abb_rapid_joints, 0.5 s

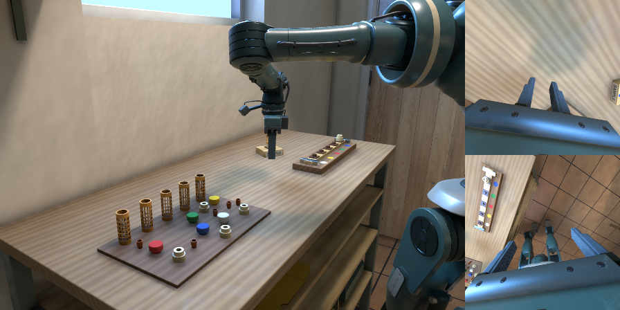R joints 115 35 -86 103 -65 103 -109, 399 -121 377, 0 0 -100, 0 -100 0, 110. L joints 102 90 -122 114 -98 70 -75, 335 431 80, 1 -1 -100, 98 -18 1, 30. Torso joints 479. Base. Camera -690 648 392, 95 -9 -29, -10 -100 0
T_ROB_R: MoveAbsJ [115.4,35.0,-86.0,102.7,-65.0,102.8,-108.5], vmax, fine, tool0;
T_ROB_R: g_MoveTo 110.0;
T_ROB_L: MoveAbsJ [101.7,89.8,-122.4,114.1,-98.4,70.4,-74.9], vmax, fine, tool0;
T_ROB_L: g_MoveTo 30.0;
Set_torso [479.2];
Set_base [0.0,0.0,0.0];

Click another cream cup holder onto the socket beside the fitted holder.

T_ROB_L: MoveAbsJ [101.0,116.7,-119.4,121.1,-104.7,75.6,-93.1], vmax, fine, tool0;
Set_base [-0.2,0.0,0.0];
